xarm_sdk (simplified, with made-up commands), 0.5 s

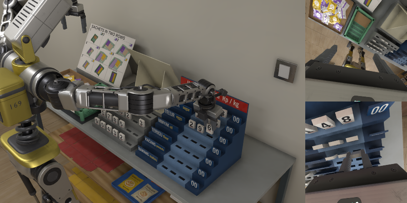R 527 -532 198, 27 1 -96, 1 -100 -1, 29. L 403 221 469, 0 0 -100, 30 -95 0, 110. Base. Camera -445 -1208 1043, 59 61 -53, 71 -70 -2
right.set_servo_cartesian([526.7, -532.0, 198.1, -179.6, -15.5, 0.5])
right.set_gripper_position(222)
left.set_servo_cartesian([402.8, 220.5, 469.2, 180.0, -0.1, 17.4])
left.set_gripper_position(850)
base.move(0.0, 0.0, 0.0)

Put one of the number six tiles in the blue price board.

right.set_servo_cartesian([528.0, -532.8, 186.8, -180.0, -15.1, 0.6])
right.set_gripper_position(146)
left.set_servo_cartesian([403.0, 220.3, 469.0, 180.0, -0.1, 17.4])
